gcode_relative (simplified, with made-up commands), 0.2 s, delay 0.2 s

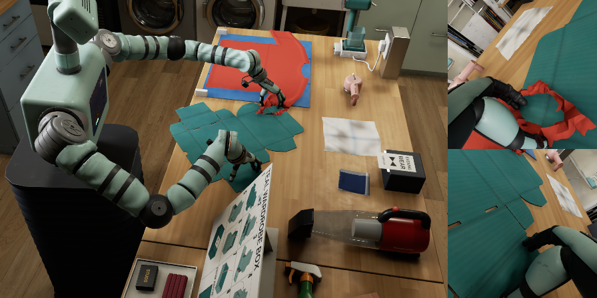R 539 -61 918, -7 -5 -100, 80 60 -8, 81, tips 13 -10 103, 18 89 104, 4 91 105. L 649 327 917, 1 -1 -100, -99 16 -1, 51, tips 15 -9 105, 18 -70 106, 4 -75 105. Base. Camera 476 -1103 1966, 0 74 -67, 100 2 2

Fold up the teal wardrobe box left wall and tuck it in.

T2 G91 G1 X0.3 Y0.2 Z0.3 A-0.5 B-0.1 C0.0 S50.2
T2 M100 (index) -0.2 1.9 -0.1
T2 M100 (middle) -0.7 3.4 -0.1
